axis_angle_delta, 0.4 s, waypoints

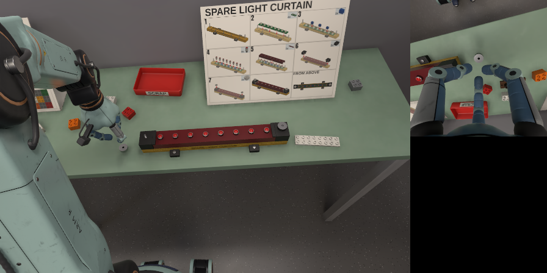R 389 96 89, 0 0 -100, 68 74 0, 20, tips 0 -22 144, 14 8 143, -13 8 143. Base. Camera -29 -196 722, 53 5 -85, -3 -100 -7

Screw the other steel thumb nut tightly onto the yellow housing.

position: 0.0 -0.1 0.0; rotation: 0.38 0.12 -0.92 0.2; gripper: 3.4; thumb: 0.0 -0.2 0.2; index: 0.8 0.5 0.3; middle: -0.8 0.4 0.3
base: 0.0 0.0 0.0
